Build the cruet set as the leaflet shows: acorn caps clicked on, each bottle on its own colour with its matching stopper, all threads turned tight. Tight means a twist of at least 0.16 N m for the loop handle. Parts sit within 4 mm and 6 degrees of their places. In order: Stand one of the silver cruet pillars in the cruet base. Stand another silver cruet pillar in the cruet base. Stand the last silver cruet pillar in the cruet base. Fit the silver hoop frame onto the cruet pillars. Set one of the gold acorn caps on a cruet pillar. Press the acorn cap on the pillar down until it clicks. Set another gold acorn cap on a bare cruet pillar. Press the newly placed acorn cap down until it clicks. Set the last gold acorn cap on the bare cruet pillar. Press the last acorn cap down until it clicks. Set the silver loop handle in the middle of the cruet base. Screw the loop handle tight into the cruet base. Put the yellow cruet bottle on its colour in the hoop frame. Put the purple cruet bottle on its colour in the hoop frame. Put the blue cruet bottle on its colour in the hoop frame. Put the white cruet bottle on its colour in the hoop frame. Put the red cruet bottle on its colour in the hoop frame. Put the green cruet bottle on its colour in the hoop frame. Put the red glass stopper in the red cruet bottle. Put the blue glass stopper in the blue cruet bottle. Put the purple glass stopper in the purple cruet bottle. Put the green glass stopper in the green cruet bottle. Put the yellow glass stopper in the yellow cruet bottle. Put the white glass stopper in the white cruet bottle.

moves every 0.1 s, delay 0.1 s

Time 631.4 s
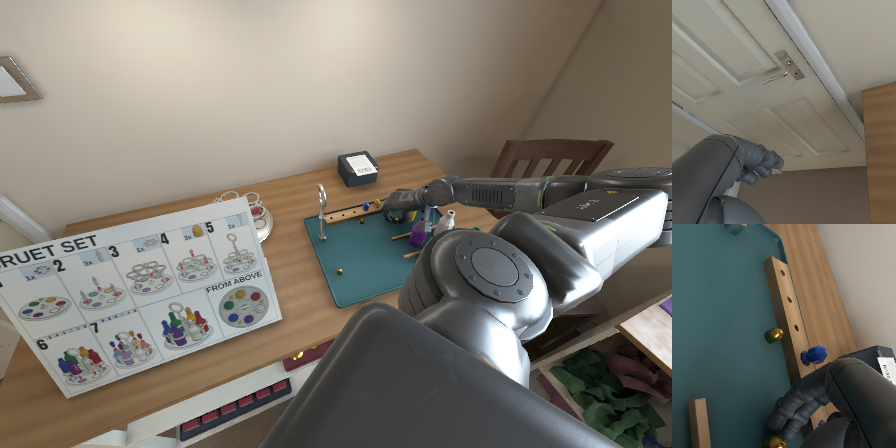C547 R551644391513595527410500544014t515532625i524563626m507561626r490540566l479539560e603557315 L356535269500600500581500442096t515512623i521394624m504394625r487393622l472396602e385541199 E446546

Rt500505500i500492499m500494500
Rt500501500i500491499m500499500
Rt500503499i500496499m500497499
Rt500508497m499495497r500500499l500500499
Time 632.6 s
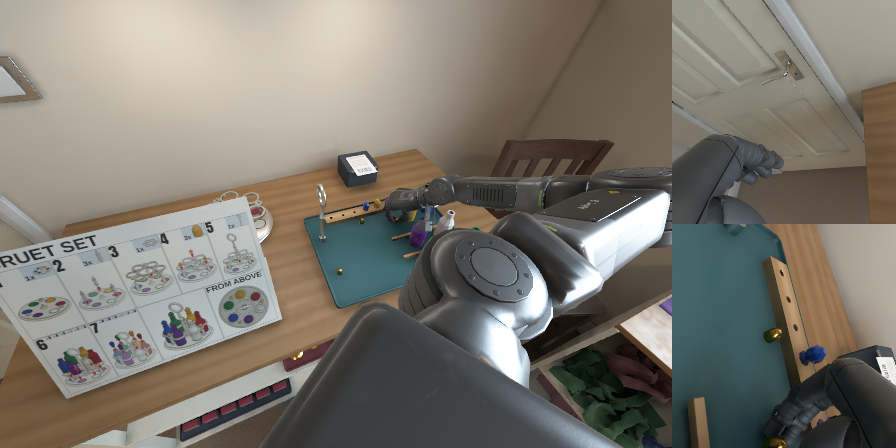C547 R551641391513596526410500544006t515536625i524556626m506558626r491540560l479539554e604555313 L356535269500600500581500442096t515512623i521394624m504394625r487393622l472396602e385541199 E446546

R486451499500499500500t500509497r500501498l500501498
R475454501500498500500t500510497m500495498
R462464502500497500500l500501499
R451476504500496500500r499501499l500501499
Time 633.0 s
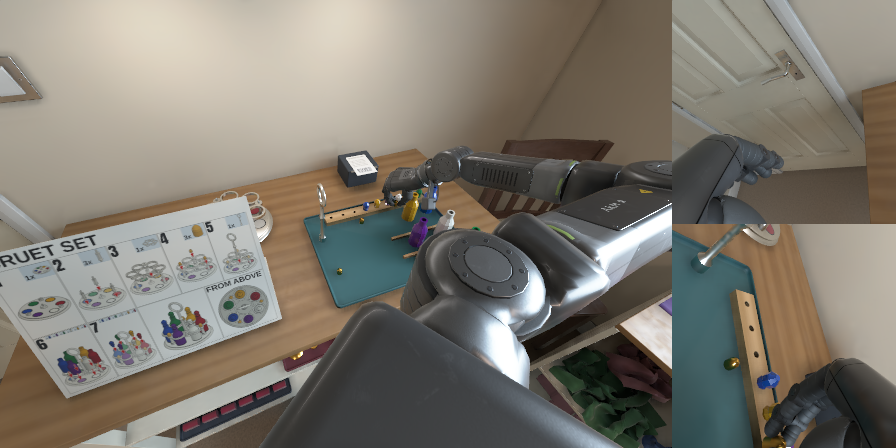C547 R543622392512595527410500543006t515535624i524556625m506557625r491541558l479540552e604550313 L356535269500600500581500442096t515512623i521394624m504394625r487393622l472396602e385541200 E446546

R446487504500495500500e483502531
R445495504500495500500r499501499
R444499503500495500500
R444500503500494500500
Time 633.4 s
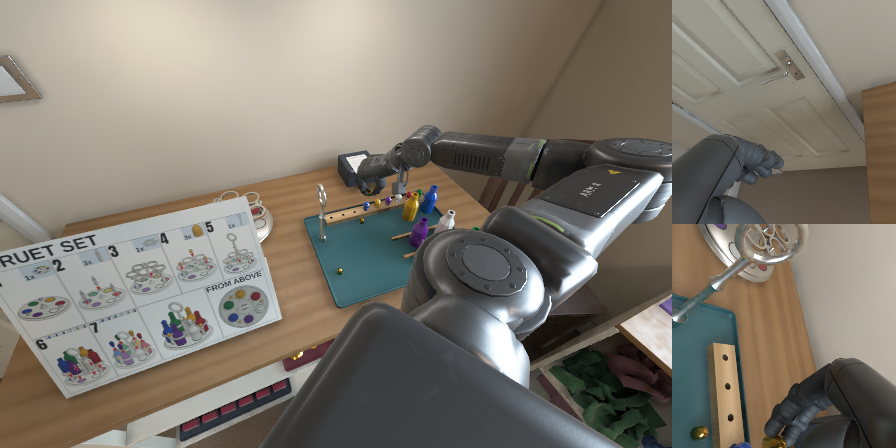C547 R521617393511596527407500536006t515535624i524556625m506558626r490541557l478541551e595551327 L356535269500600500581500442096t515512623i521394624m504394625r487393622l472396602e385541199 E446546

R445501503500494500500
R445501503501494500500
R445501503501494500500
R445501503500494501500
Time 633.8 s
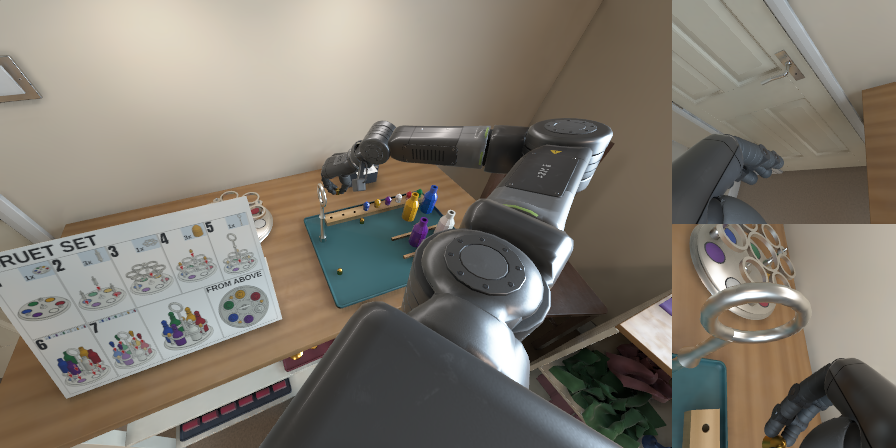C547 R498618395509595528404500528006t515535624i524556625m506558626r490542557l478541551e581552342 L356535269500600500581500442096t515512623i521394624m504394625r487393622l472396602e385541199 E446546

R445501502500494501500
R444501502501494500500
R446501502501494500500t500511497r500501499e455501523
R445500502500494501500t500509497
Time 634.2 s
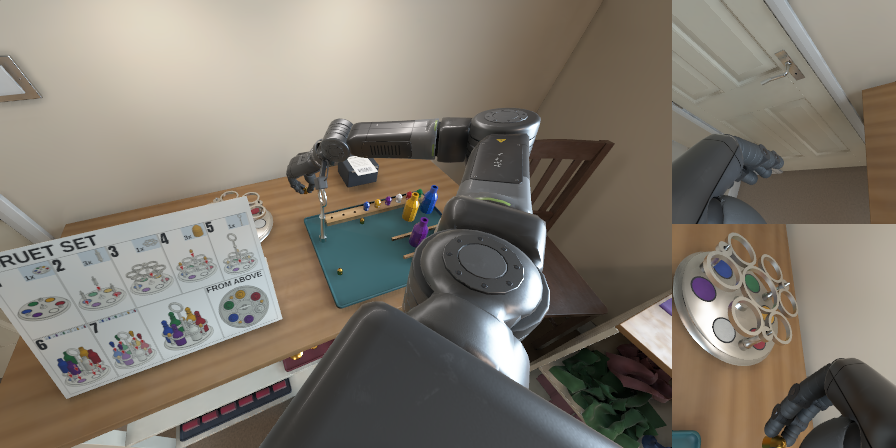C547 R474619396506596529402500520006t515536624i524556625m506558626r490542557l478541551e563554352 L356535269500600500581500442096t515512623i521394624m504394625r487393622l472396602e385541199 E446546

R445499501501494501500t500510497m500494497
R446502499501494500500t500512497i499495499m500493497r500501500l500501500
R446501499501495500500t500513496
R445500498500495500500e448502507
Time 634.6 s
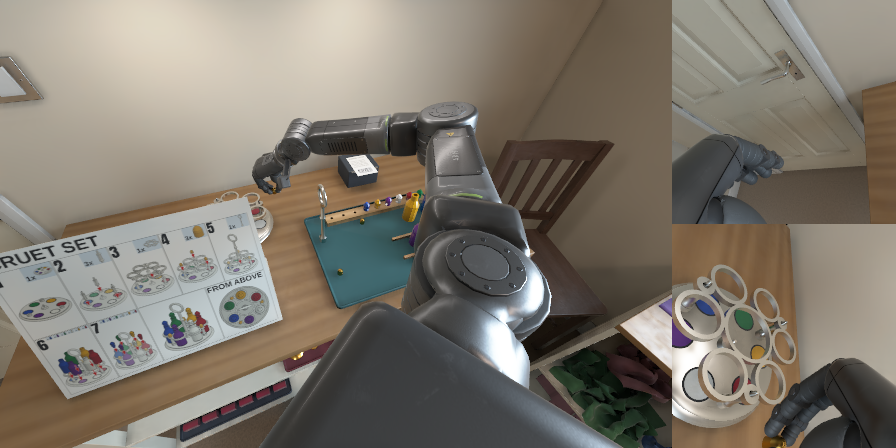C547 R451621397503595529401500511006t515536625i524556626m506558626r490543556l478542551e542556358 L356536269500600500581500442096t515512623i521394624m504394625r487393622l472396602e385541199 E446546

R446500497500495500500e446502504
R446500497501496501500e447504500
R446501497501496501500
R451502497
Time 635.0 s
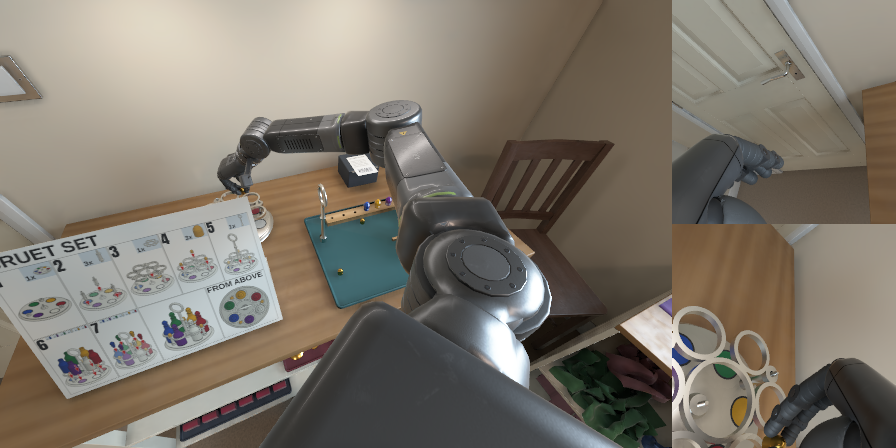C547 R427622396501596529400500504006t515536625i524556626m506558626r490543556l478542551e520557358 L356535269500600500581500442096t515512623i521394624m504394625r487393622l472396602e386541199 E446546

R460505497500498500500
R474504497
R489501498
R498499499501500501500t500510497
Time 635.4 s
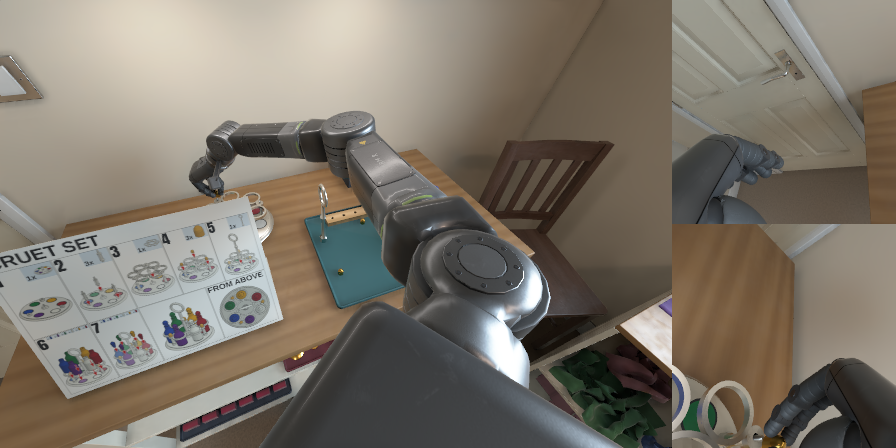C547 R413624395501596529400501502006t515536625i524556626m506558626r490543556l478542551e507560355 L356535269500600500581500442096t515512623i521394624m504394625r487393622l472396602e386541199 E446546

Rt499509497i499496498m500494497
hold
hold
R501498499t500510497i500497499
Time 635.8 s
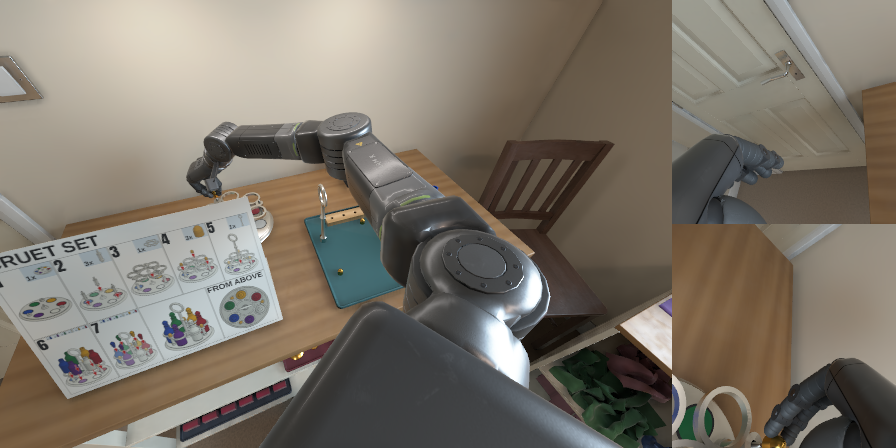C547 R412624396500595530400500502006t514535625i524556625m507558626r490543556l478542551e507560355 L356535269500600500581500442096t515512623i521394624m504394625r487393622l472396602e385541199 E446546

R502498499
hold
hold
hold
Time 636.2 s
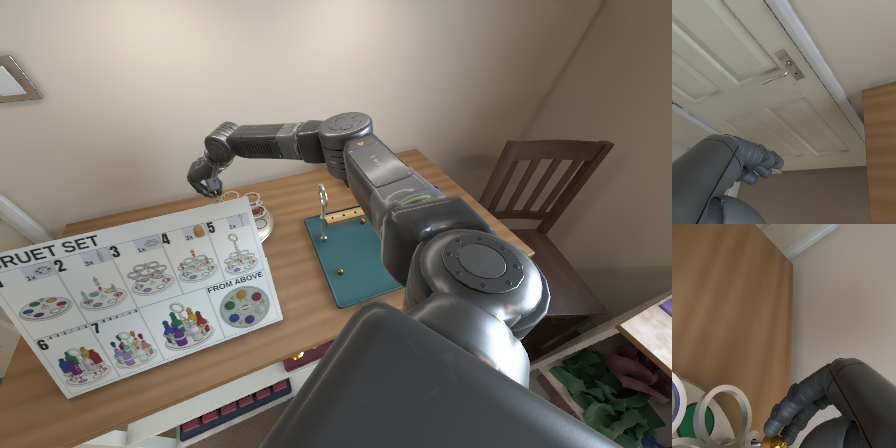C547 R413624396500595530400500502006t514535625i524556625m507558626r490543556l478542551e508560355 L356535269500600500581500442096t515512623i521394624m504394625r487393622l472396602e386541199 E446546

hold
R501500498
R501501496t501511497i499497499
R502503496
R500503498m499493497
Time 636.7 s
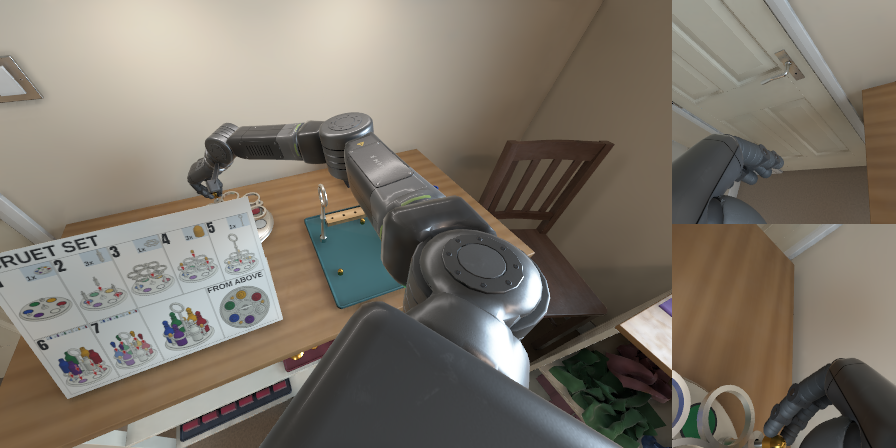C547 R413625395500595530400500502006t515536625i524556625m507558626r490543556l478542551e508560355 L356535269500600500581500442096t515512623i521394624m504394625r487393622l472396602e386541199 E446546

R499503501
R499502502
R500503500t501509497m500494497
R501503499
